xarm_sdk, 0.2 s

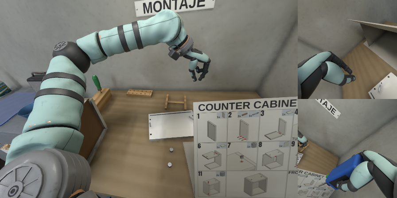R 466 -91 559, 0 0 -100, 99 17 0, 37, tips 10 13 104, 18 63 105, 4 63 106. L 548 163 259, 6 -3 -100, -64 76 -6, 0, tips 12 -31 105, 14 -48 105, 6 -37 62. Base. Head 38 31. Camera 152 52 477, 58 53 -61, 61 -78 -10
right.set_servo_cartesian([465.7, -90.7, 558.9, -180.0, -0.2, 99.9])
right.set_gripper_position(391)
right.move_thumb(10.5, 13.5, 104.2)
right.move_index(17.9, 63.2, 105.1)
right.move_middle(3.6, 63.1, 106.0)
left.set_servo_cartesian([548.3, 162.9, 259.1, -176.5, 1.5, -139.9])
left.set_gripper_position(0)
left.move_thumb(12.5, -30.7, 104.7)
left.move_index(13.7, -48.0, 105.1)
left.move_middle(5.7, -36.6, 61.9)
base.move(0.0, 0.0, 0.0)
head.move(38.4, 30.9)

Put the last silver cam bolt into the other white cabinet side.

right.set_servo_cartesian([459.9, -87.7, 562.0, -180.1, 0.0, 99.9])
right.set_gripper_position(235)
right.move_thumb(10.7, 29.5, 101.2)
right.move_index(17.6, 57.4, 104.2)
right.move_middle(3.9, 51.0, 102.0)
left.set_servo_cartesian([543.9, 165.4, 261.1, -176.3, 1.6, -139.9])
left.move_thumb(12.4, -30.8, 104.7)
left.move_index(13.7, -48.5, 105.0)
left.move_middle(5.7, -36.5, 62.0)
base.move(-21.3, 11.2, 4.5)
